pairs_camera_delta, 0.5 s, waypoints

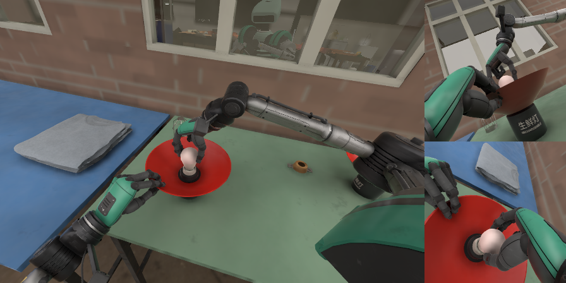R -66 39 496, -8 80 59, -86 -35 36, 44, tips 15 17 124, 24 75 125, 7 76 125, -10 41 59, -21 40 53. L -141 115 448, 57 -7 82, -26 93 26, 0, tips 15 -42 123, 24 -51 125, 6 -54 124, -10 -43 56, -22 -42 51. Base. Head -32 28. Camera 487, 9 -80 -60

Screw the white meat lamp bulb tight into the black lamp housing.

R: position x=+0 y=+2 z=+1 rotation rx=-3.2 ry=+34.0 rz=+24.9 grip=-14 thumb thumb_x=+3 thumb_y=+31 thumb_z=-9 index index_x=-2 index_y=-17 index_z=-4 middle middle_x=-1 middle_y=-18 middle_z=-5 ring ring_x=-1 ring_y=+2 ring_z=-3 little little_x=+0 little_y=+1 little_z=-2 | L: position x=+0 y=+0 z=+0 rotation rx=+0.3 ry=+0.1 rz=-0.2 thumb thumb_x=+8 thumb_y=-36 thumb_z=-22 index index_x=-8 index_y=+26 index_z=-15 middle middle_x=-2 middle_y=+23 middle_z=-16 ring ring_x=+0 ring_y=+0 ring_z=+0 little little_x=+0 little_y=+0 little_z=+0 | base forward=+0 left=+0 turn_left=+0.0 | head pan=+0.1 tilt=+0.0
